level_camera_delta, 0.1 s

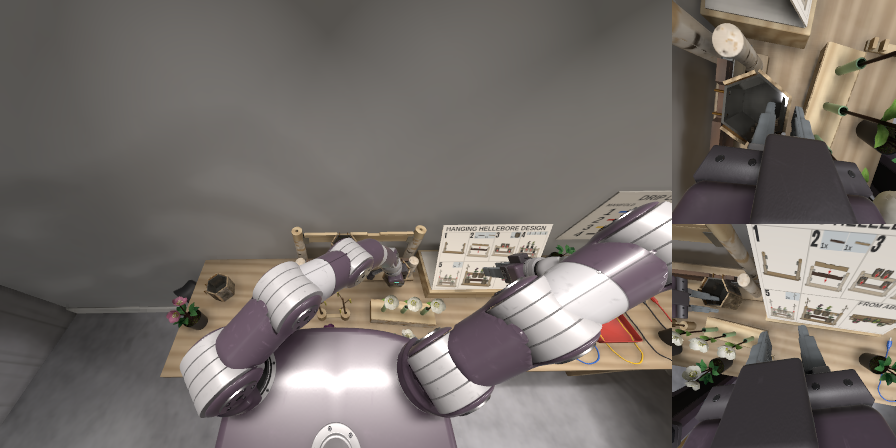R 507 657 331, -16 87 47, 95 0 32, 40. L 253 849 386, 39 92 8, 2 8 -100, 26. Base. Head 0 52. Camera 1811, 0 79 62, 100 0 0

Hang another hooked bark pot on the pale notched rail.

R500500500 L489478497499500500512 B500500500
